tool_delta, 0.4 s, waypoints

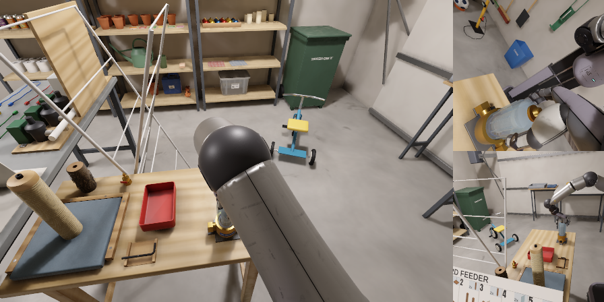R -1 506 349, 0 100 0, 37 0 -93, 60, tips 12 3 104, 20 75 105, 5 76 105, -8 34 55. Base. Camera 652, 0 66 75, 100 0 0

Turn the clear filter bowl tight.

R500500501500500500488t500507500i500493500m500493500r500500500 B500500500
